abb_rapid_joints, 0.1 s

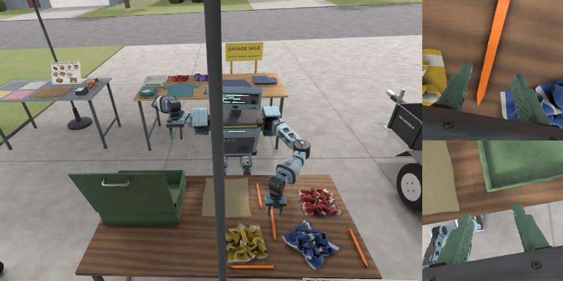R joints 80 120 -12 137 -53 91 -146, 256 -390 370, 30 0 -95, 1 -100 0, 50. L joints 114 27 -98 71 -95 76 -139, 639 191 80, 14 1 -99, 7 100 2, 50. Torso joints 416. Base. Camera 1625 -99 1265, -83 -4 -56, -2 100 -5
T_ROB_R: MoveAbsJ [80.4,120.1,-11.8,137.0,-52.8,90.9,-146.0], vmax, fine, tool0;
T_ROB_R: g_MoveTo 49.9;
T_ROB_L: MoveAbsJ [113.6,27.1,-98.1,70.9,-94.9,75.6,-139.2], vmax, fine, tool0;
T_ROB_L: g_MoveTo 50.0;
Set_torso [416.4];
Set_base [0.0,0.0,0.0];

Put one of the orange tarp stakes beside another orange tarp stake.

T_ROB_L: MoveAbsJ [112.9,26.5,-98.2,69.7,-95.2,74.9,-139.7], vmax, fine, tool0;
Set_base [-0.1,0.0,0.0];
